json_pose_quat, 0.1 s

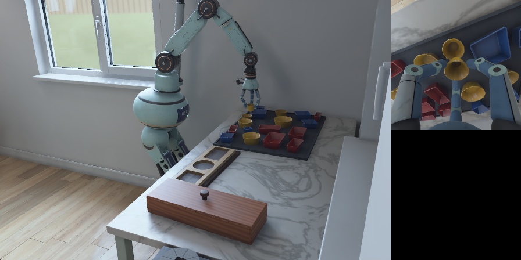R 446 78 112, 1 0 -100, 77 64 1, 44, tips 0 -28 146, 27 16 146, -26 16 146. Base. Camera 993 -1751 700, -41 84 -36, 90 43 -4
{"arm": {"position": [0.446, 0.078, 0.112], "rotation": [0.003, 0.427, 0.904, 0.003], "gripper": 0.044, "thumb": [0.000, -0.028, 0.146], "index": [0.027, 0.016, 0.146], "middle": [-0.026, 0.016, 0.146]}, "base": [0.000, 0.000, 0.000]}

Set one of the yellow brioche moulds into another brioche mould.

{"arm": {"position": [0.426, 0.077, 0.105], "rotation": [0.002, 0.387, 0.922, -0.003], "gripper": 0.029, "thumb": [0.000, -0.017, 0.142], "index": [0.012, 0.008, 0.141], "middle": [-0.013, 0.008, 0.141]}}
